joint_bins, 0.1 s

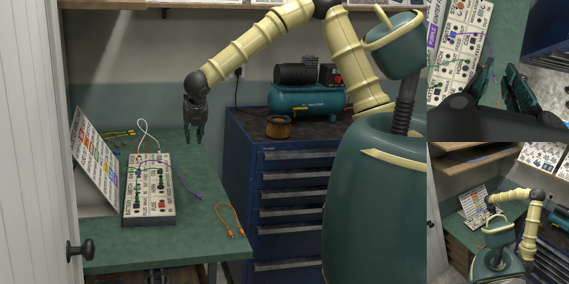R joints 150 14 32 111 -60 -62 116, 707 -135 238, 23 -34 -91, -83 -55 0, 26. Torso joints 594. Base. Camera 32 1132 813, 39 -84 -38, -90 -44 4

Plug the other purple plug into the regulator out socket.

122 133 128 130 128 136 109 59 128 128 128 128
